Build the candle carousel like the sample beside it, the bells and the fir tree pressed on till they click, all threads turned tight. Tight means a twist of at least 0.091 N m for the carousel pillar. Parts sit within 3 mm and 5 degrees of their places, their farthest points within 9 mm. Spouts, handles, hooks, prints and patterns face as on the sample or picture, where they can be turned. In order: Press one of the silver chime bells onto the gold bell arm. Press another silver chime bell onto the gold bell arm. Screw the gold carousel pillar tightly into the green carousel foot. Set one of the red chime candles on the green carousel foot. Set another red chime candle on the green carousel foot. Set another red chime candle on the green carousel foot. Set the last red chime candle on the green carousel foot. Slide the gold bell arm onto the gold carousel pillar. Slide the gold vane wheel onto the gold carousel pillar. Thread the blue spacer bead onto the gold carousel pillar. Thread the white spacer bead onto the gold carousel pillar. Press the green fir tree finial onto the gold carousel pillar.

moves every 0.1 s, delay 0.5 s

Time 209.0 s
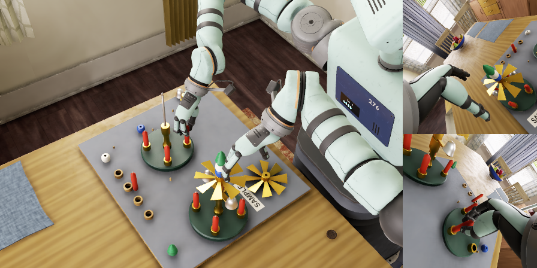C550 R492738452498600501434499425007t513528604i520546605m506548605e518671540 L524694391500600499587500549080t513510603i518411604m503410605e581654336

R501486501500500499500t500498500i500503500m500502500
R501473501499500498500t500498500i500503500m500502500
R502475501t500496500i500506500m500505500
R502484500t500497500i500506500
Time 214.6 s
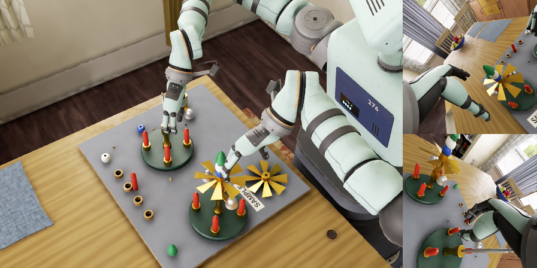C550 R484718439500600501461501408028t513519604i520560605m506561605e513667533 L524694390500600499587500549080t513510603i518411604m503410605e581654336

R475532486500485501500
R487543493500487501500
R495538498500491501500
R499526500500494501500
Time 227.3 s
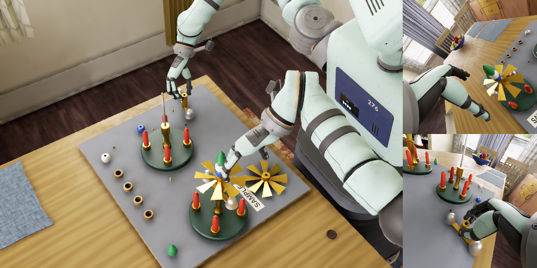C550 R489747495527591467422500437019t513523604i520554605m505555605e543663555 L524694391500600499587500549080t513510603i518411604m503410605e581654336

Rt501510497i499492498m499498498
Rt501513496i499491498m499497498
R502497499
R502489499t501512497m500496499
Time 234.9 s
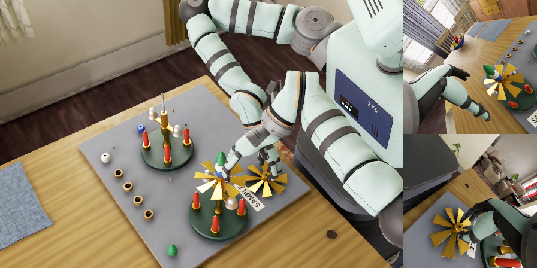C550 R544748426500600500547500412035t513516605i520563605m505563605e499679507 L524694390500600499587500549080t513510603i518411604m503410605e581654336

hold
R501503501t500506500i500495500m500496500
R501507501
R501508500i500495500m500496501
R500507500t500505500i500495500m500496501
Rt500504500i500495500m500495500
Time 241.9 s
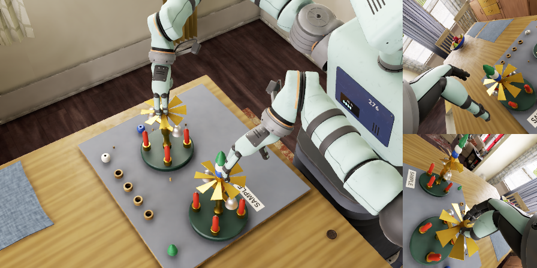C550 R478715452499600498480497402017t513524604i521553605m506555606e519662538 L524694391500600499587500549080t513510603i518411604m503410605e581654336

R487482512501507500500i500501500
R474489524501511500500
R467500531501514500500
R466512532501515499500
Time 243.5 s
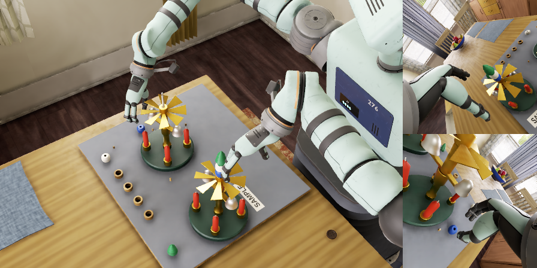C550 R458743470500600500449500414036t513515604i520563605m506564606e516669537 L524694391500600499587500549080t513510603i518411604m503410605e581654336

R501499499t500503500i500498500m499496500
R501503499t500505500i500495500m499494500
R501508498t500505500
R501509499t500504500i500495500m500494500
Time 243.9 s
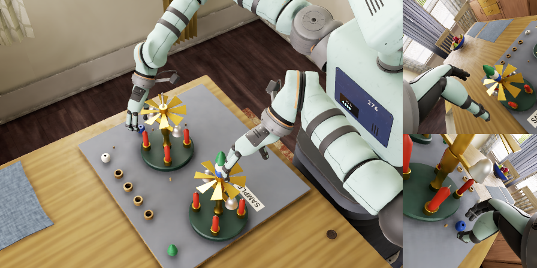C550 R458750471500600500449500414036t513515604i520563605m506564606e515671536 L524694391500600499587500549080t513510603i518411604m503410605e581654336

R501508500t500504500i500496500m500494500
Rt500504500i500496500m500494500
R502499499t500504500i500496500m500494499
R502498499t500504500i500495500m500494499
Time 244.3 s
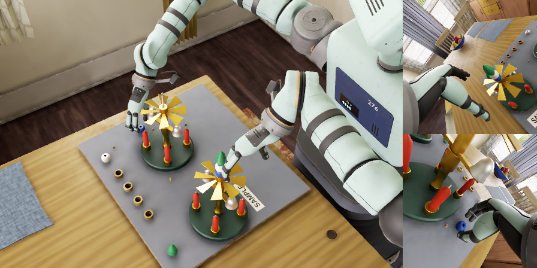C550 R458751470500600500449500414031t513517604i520561605m505561606e514672536 L524694391500600499587500549080t513510603i518411604m503410605e581654336

Rt500499500i500495500m500499499
Rt500503499i499500500m500499499
Rt500508498i499499499m500497499
Rt501512497i499498499m500496499
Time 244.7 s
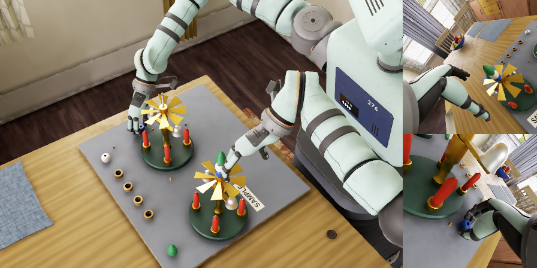C550 R457755470500600500449500414020t513522604i520556605m505554606e513673535 L524694391500600499587500549080t513510603i518411604m503410605e581654336

Rt500509498
R501497500
R501490500i500496499m500495498
R501480499
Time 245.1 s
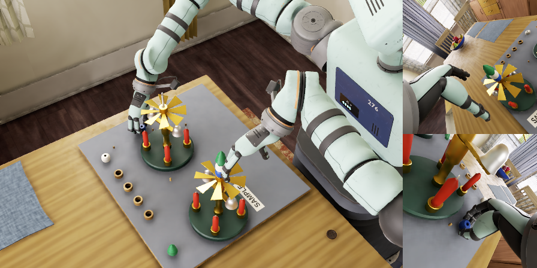C550 R458755470500600500449500414018t513521605i520553606m505552605e513673535 L524694391500600499587500549080t513510603i518411604m503410605e581654336

R502466499
R503455499
R503450499500499500500
R503447498t500509498i499496499
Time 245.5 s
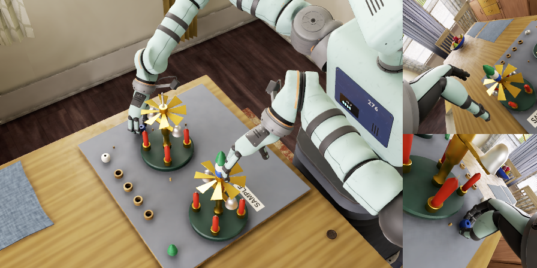C550 R457755470500600500449500414017t513524604i520554605m505552606e513673535 L524694391500600499587500549080t513510603i518411604m503410605e581654336

R505447497500498500500t500510497m500494497
R507448495500497500500t501511497i499495498
R513451489500495500500
R520456483500492499500
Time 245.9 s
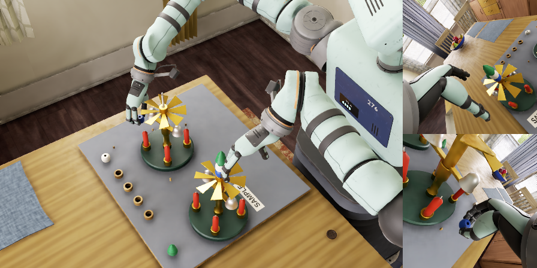C550 R458742470500600500449500414017t513524604i520554605m505552606e517668538 L524694391500600499587500549080t513510603i518411604m503410605e581654336

R526460479500488499500t500511497e499490495
R528462476500485500500
R528464475500486500500
R526469476500489500500
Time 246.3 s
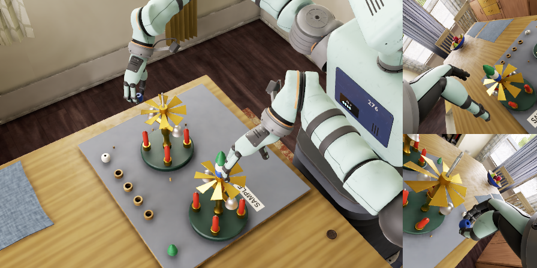C550 R459719469499600500451500413016t513524604i520553605m505551605e521663541 L524694391500600499587500549080t513510603i518411604m503410605e581654336

R519485483500492500500
R512501490500494499500
R506504495500496499500
hold
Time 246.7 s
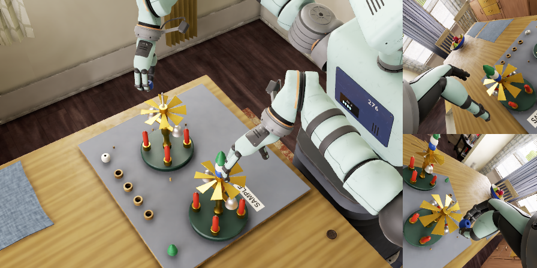C550 R469701460499600500467500406016t513524604i520553605m506551605e521659539 L524694391500600499587500549080t513510603i518411604m503410605e581654336

hold
hold
R501501500499500501500
R500505500499500502500
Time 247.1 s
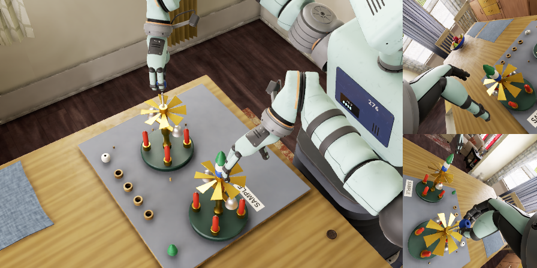C550 R477695452500600500480500402016t513524604i520553605m506551605e519657537 L524694390500600499587500549080t513510603i518411604m503410605e581654336

R500506500
R501506499
R501509499
R501512500
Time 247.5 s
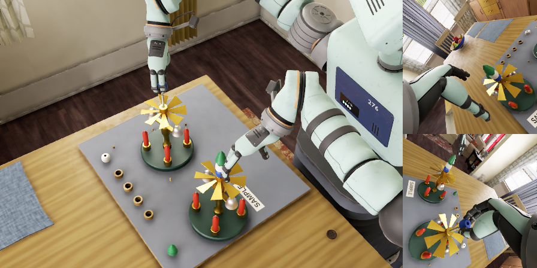C550 R478695452500600500481500402016t513524604i520553605m506551605e519658536 L524694391500600499587500549080t513510603i518411604m503410605e581654336

R502514500
R502514500
R501513500
R502513499
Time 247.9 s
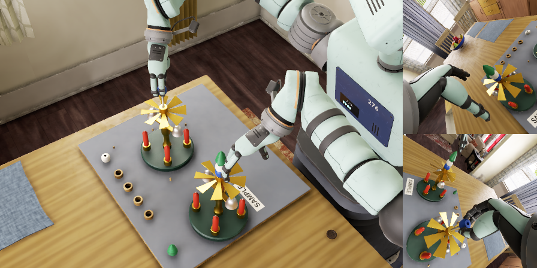C550 R477699452499600499481499402016t513524604i520553605m506551605e519658537 L524694391500600499587500549080t513510603i518411604m503410605e581654336

R502510499
R501506500
R501502500
hold
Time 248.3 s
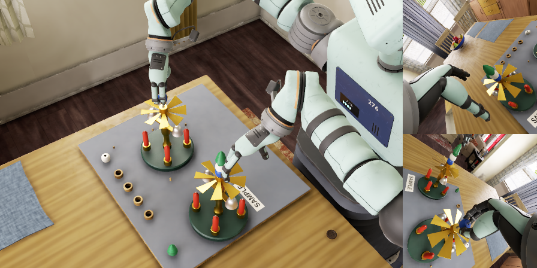C550 R477706452499600499481499402016t513524604i520553605m506551605e519660537 L524694391500600499587500549080t513510603i518411604m503410605e581654336

hold
Rt500508498i499497499m500496499
R501499499t500503500i500499500m500499500
Rt500499500i500501500m500501500
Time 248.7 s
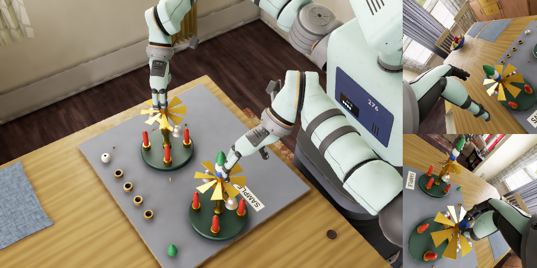C550 R477710452499600499481499402016t513524604i520553605m506551605e519661537 L524694391500600499587500549080t513510603i518411604m503410605e581654336

R502499500t500499500i500501500
Rt500498500i500502500m500502500
R501498500t500498500i500503500m500503500
R501497500t500494500i500506500m500507500
R502495499t500494500i500507500m500510500
R502488499
R498482500i500503500
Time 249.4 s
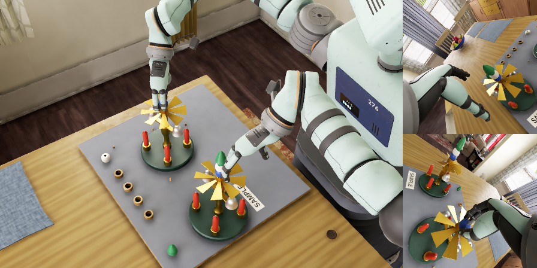C550 R477711452498600499481499402019t513522605i520555605m506553605e519661537 L524694391500600499587500549080t513510603i518411604m503410605e581654336

R485482498500501500500
R471488496e485498480
R461503493500501500500
R458518491500501500500
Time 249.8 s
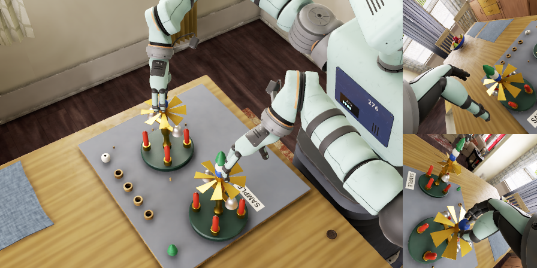C550 R477709452499600499481499402032t513517605i520561605m506561605e519661537 L524694391500600499587500549080t513510603i518411604m503410605e581654336

R459527490500501500500
R462530489
R464533490
R466536492
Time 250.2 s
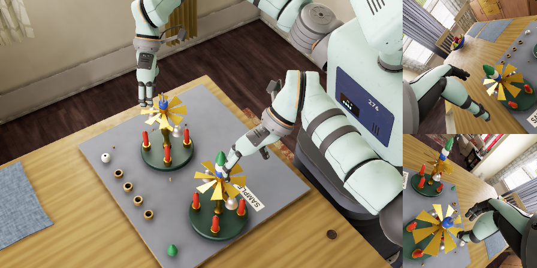C550 R468704451499600499481499402036t513515605i520563605m506564605e516660533 L524694391500600499587500549080t513510603i518411604m503410605e581654336

R471540494500500501500
R478544496501499501500
R487547497e493538477
R493546498
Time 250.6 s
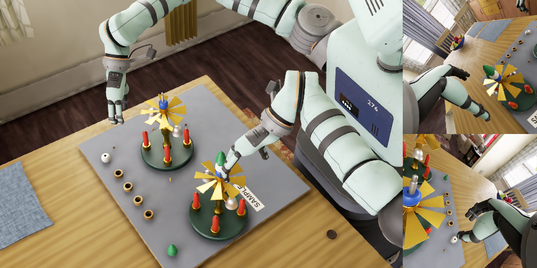C550 R449717446500600499480499402036t513515605i520563605m506564605e506666521 L524694391500600499587500549080t513510603i518411604m503410605e581654336

R498536500500500501500
R501523500
R502510500
R502502500
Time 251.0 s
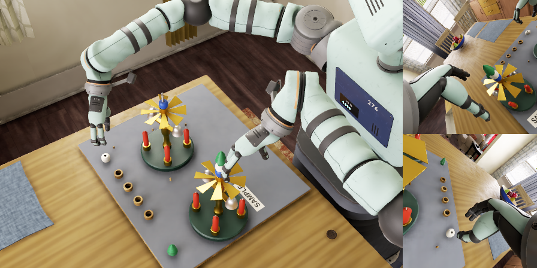C550 R437735444501600500481500402036t513515605i520563605m506564605e500679508 L524694390500600499587500549080t513510603i518411604m503410605e581654336

hold
hold
hold
hold
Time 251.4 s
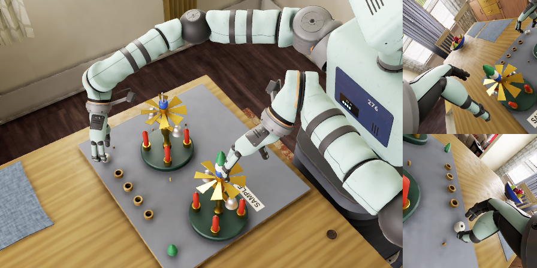C550 R435750444500600500481500402036t513515605i520563605m506564605e499690503 L524694391500600499587500548080t513510603i518411604m503410605e581654336

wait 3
R503503500t500506500i500496500m500495500
R503508500
R502509499t500506500i500496500m500495500
R501508499t500505500i500496500m500495500
R501504500t500505500i500496500m500495500
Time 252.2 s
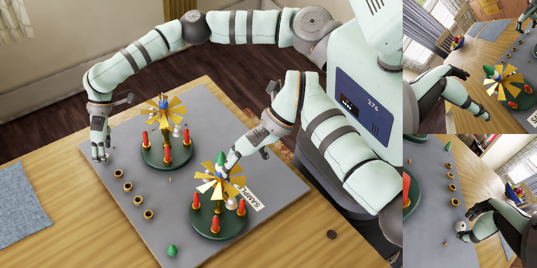C550 R435750444500600500481500402036t513515605i520563605m506564605e499690503 L524694391500600499587500549080t513510603i518411604m503410605e581654336

Ri500496500m500494500
Rt499504500i500496500m500494500
Rt499499499i500496500m500500499
Ri500496500
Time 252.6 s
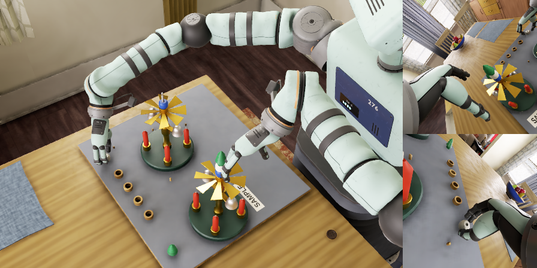C550 R435754444500600500481500402025t513521605i520559605m506559605e499692503 L524694391500600499587500549080t513510603i518411604m503410605e581654336

Rt500504499i499500500m500497499
Rt501510498i499499499m500494499
hold
R502497500t501510498i499497499m499494498
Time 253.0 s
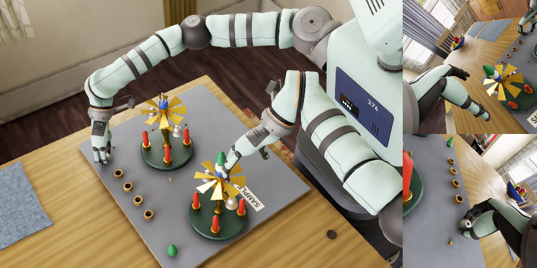C550 R435755444500600500481500402019t513523605i520554605m506554606e499694502 L524694391500600499587500549080t513510603i518411604m503410605e581654336

R502490500
R503481500
R505469500500499500500i500496499
R509459501500498500500t500509498
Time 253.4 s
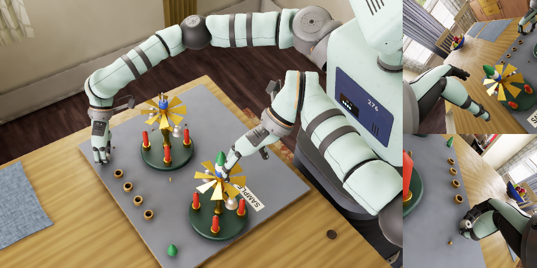C550 R435755444500600500481500402017t513524604i520554605m506554606e499694502 L524694391500600499587500549080t513510603i518411604m503410605e581654336

R516455503500497500500t500510497m500493497
R522454504500496500500t501511497i499495499
R526456504500496500500t501512497m500493497
R529457504500496499500
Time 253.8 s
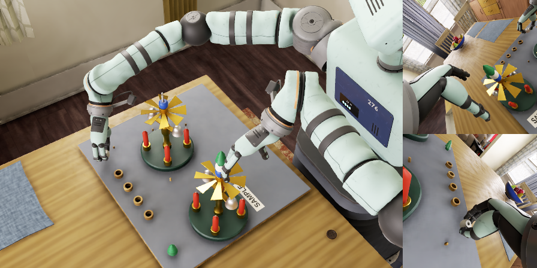C550 R436750444500600500481500402017t513525604i520554605m505554606e499691503 L524694391500600499587500549080t513510603i518411604m503410605e581654336

R531458505500496499500
R531459505e511477518
R531458505500498499500
R532459506500498499500
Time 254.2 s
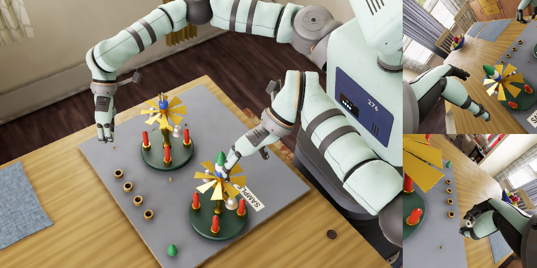C550 R443731445499600500486500401016t513525604i520553605m505553605e501681512 L524694391500600499587500549080t513510603i518411604m503410605e581654336

R532460506500498499500
R532460506500497499500
R531462507500496499500
R530467506500496499500
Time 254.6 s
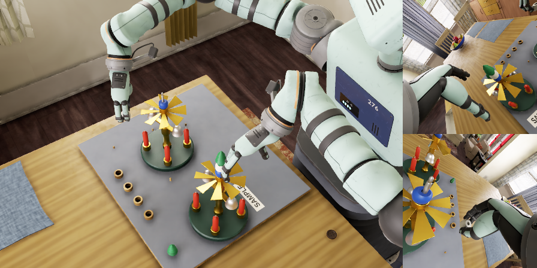C550 R455713447499600500490500400016t513525605i520553605m505553605e506671522 L524694391500600499587500549080t513510603i518411604m503410605e581654336

R524481504500497499500
R516495503500498499500
R509500501
hold
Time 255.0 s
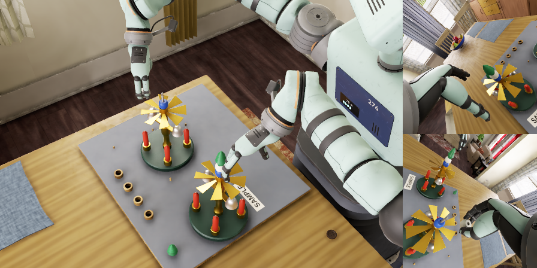C550 R469696450499600500494500400016t513525605i520553605m505553605e512663530 L524694391500600499587500549080t513510603i518411604m503410605e581654336

hold
Rt500511497m500492497
R501500500
R500510500499499500500
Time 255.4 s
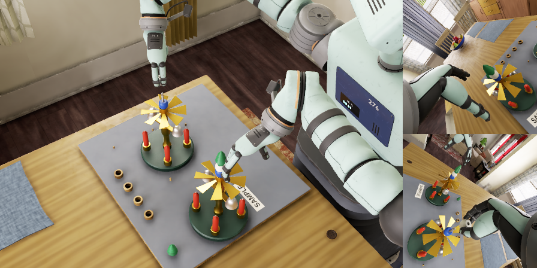C550 R478690452500600500498500400016t513525605i520553605m505553605e516660534 L524694391500600499587500549080t513510603i518411604m503410605e581654336

R500520500498499499500
R500518500
R501510499
R502508499
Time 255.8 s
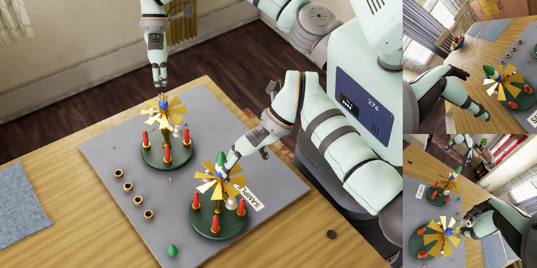C550 R478690452500600500498500400016t513525605i520553605m505553605e517660534 L524694391500600499587500549080t513510603i518411604m503410605e581654336

R502509499
R502510500
R501510500
R501508500
